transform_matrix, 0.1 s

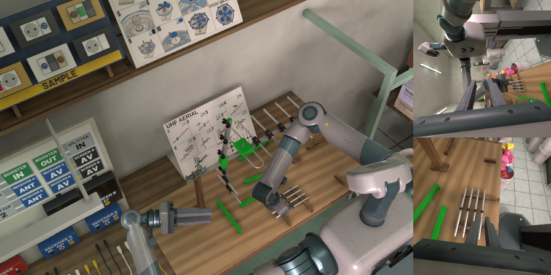R 419 -33 70, 0 -50 -86, -100 0 0, 16. L 422 338 363, -43 -89 -14, 0 15 -99, 34. Base. Camera -243 660 1666, 57 -30 -77, -53 -85 -6
right matrix: 0.000 -1.000 -0.003 0.419 -0.864 0.001 -0.503 -0.033 0.503 0.002 -0.864 0.070; gripper: 0.016
left matrix: -0.903 0.002 -0.430 0.422 0.426 0.149 -0.892 0.338 0.063 -0.989 -0.136 0.363; gripper: 0.034
base: 0.000 0.000 0.000

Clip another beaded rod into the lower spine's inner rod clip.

right matrix: 0.001 -1.000 -0.003 0.420 -0.864 0.001 -0.503 -0.032 0.503 0.003 -0.864 0.065
left matrix: -0.903 0.002 -0.430 0.422 0.426 0.151 -0.892 0.338 0.063 -0.989 -0.137 0.363
